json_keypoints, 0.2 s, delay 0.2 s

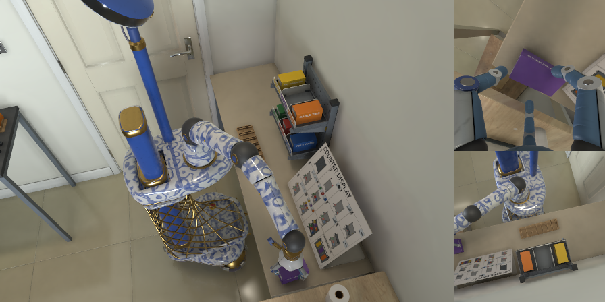R 249 -587 895, 0 -1 -100, 100 1 0, 82, tips 0 -49 146, 42 24 146, -43 25 146. Base. Camera -13 -980 2217, 12 60 -79, 95 -29 -8
{"arm": {"points": [248.1, -586.2, 1015.4, 197.8, -587.3, 895.2, 299.4, -586.7, 895.6], "thumb": [0.0, -48.6, 146.2], "index": [42.3, 24.4, 146.4], "middle": [-42.5, 24.5, 146.2]}, "base": [0.0, 0.0, 0.000]}

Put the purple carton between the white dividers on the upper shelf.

{"arm": {"points": [247.0, -582.6, 989.7, 196.5, -583.7, 869.5, 298.5, -583.1, 870.0], "thumb": [0.0, -48.3, 146.2], "index": [42.7, 24.5, 146.4], "middle": [-42.8, 24.6, 146.2]}, "base": [-0.1, 0.0, 0.000]}
